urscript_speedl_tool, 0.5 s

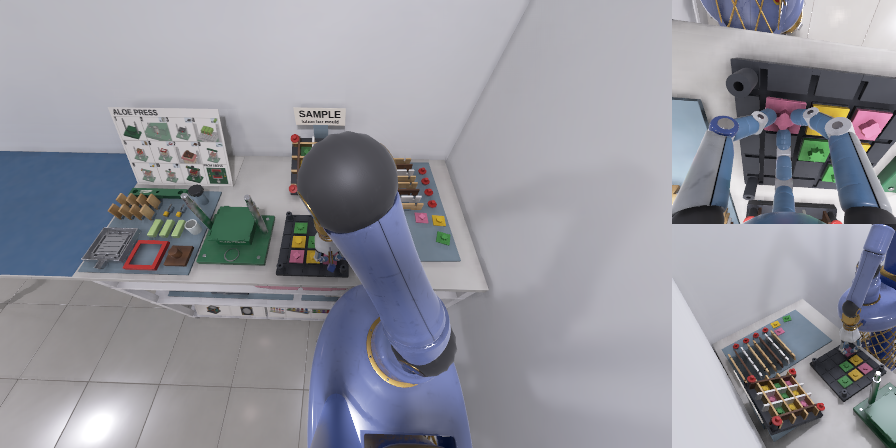R -20 691 323, 0 100 1, -91 0 42, 20, tips 0 -19 146, 15 9 147, -15 8 147. Base. Head 1 57. Camera 735, 0 84 54, 100 0 0

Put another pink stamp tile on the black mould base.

speedl(in_tool([-0.006, 0.004, 0.007, 0.00, 0.00, -0.07]), a=5)
rq_move(246)
set_thumb([0.000, 0.000, 0.000])
set_index([0.000, -0.003, -0.001])
set_middle([0.000, 0.000, 0.000])
set_base([0.000, 0.000, 0.000])
set_head([0.00, 0.00])
